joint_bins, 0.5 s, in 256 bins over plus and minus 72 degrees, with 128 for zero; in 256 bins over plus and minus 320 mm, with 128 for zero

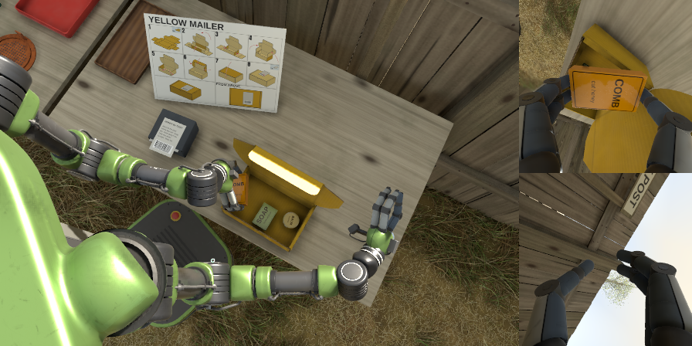R joints 40 6 95 58 -53 -98, 624 -419 1154, 85 46 27, -47 42 78, 32, tips 0 -25 145, 12 24 147, -12 23 146. L joints -59 0 111 -38 -101 -78, 361 -112 986, 17 -30 -94, 68 73 -11, 90, tips 0 55 145, 12 -52 146, -12 -52 147. Torso joints 749. Base. Camera 221 -359 2179, 18 20 -96, 75 -66 0

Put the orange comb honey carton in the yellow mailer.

128 128 129 128 128 128 64 128 128 128 128 128 128 128 128 128 130 142 106 130 139 85 151 128 128 128 128 128 128 128 128 128 128 128 128 128
